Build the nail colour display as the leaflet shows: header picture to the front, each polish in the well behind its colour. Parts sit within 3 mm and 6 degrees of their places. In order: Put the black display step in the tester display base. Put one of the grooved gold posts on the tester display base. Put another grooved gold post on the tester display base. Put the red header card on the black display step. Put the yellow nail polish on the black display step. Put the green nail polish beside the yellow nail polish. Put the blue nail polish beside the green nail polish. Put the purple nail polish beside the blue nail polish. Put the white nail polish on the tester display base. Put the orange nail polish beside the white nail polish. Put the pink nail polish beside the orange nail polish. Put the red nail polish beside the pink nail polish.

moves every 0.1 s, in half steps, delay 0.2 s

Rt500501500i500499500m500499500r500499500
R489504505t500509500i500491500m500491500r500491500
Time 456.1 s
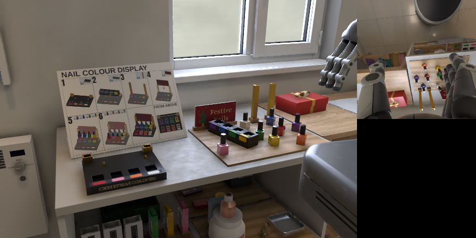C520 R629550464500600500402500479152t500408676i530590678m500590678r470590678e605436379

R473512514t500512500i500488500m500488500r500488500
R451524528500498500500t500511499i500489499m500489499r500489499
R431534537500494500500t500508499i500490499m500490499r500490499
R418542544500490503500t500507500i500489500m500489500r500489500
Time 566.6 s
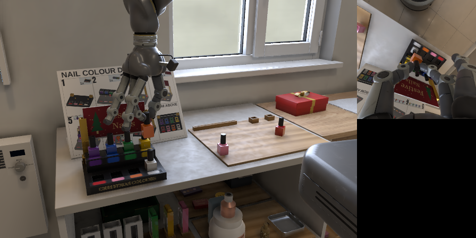C520 R473569441498600497434496425010t500483675i530595676m500516677r470604673e549458397

R487580495
R499566498
R503544500
R503522500
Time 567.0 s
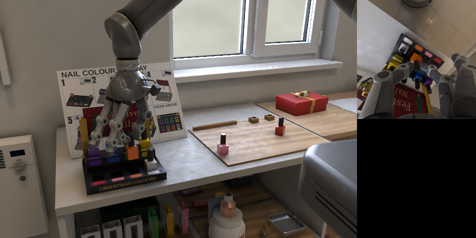C520 R467585439498600497436496423010t500483675i530595676m500516677r470604673e543466401

hold
hold
hold
hold
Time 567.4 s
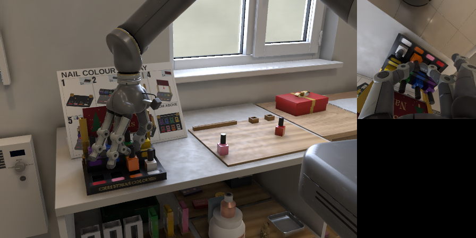C520 R467590439498600497436496423010t500483675i530595676m500516677r470604673e542467402

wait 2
R504500502500502503500
R507502503501504504500
R507504503
R502506499500500503500
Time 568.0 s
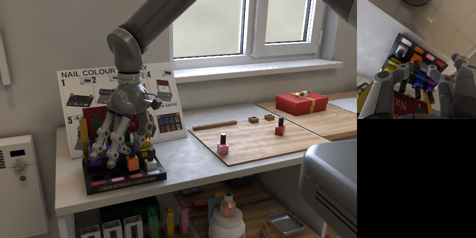C520 R467590439496600497436495424010t500483675i530595676m500516677r470604673e543466402

R500510500
R501514502
R500518500
R502520499
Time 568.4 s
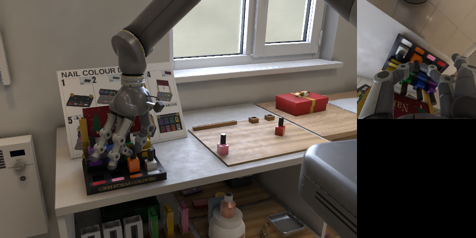C520 R468592439495600497435494424010t500483675i530595676m500516677r470604673e543467403

R502514499
hold
hold
Rt500519492m500468484r500503498
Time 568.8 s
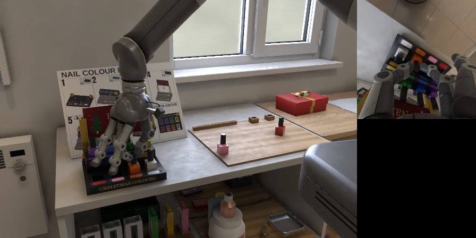C520 R468595439495600497435494424010t500483675i530595676m500516677r470604673e543468404

Rt500507498m500488496r500501499
Rt500499500m500501500r500501500
Rt500498500m500502500
Rt500497500m500503500r500502499
Rt500496500m500503500
Rt500493500i500514492m500506500r500510493
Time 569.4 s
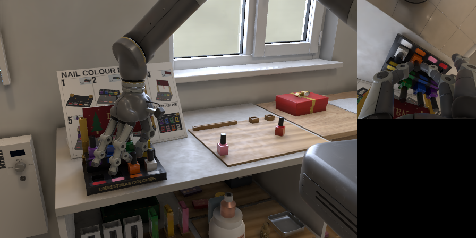C520 R468595439495600497435494424015t500480675i530595676m500519678r470604673e543468404

Ri500517491m500505500r500514490
Ri500517490r500512491
Ri500515490r500510492
R500496500t500499501i500513490r500508493
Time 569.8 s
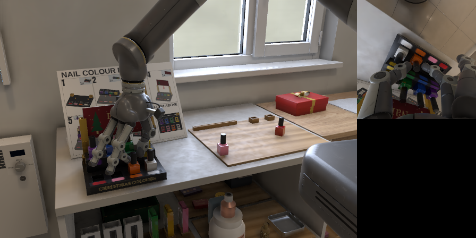C520 R468595439495600497435494424027t500474675i530610668m500524678r470616665e543468404

R500480500i500511492r500507494
R504462502i500507494
R524456513
R549460524499502498500r500501499
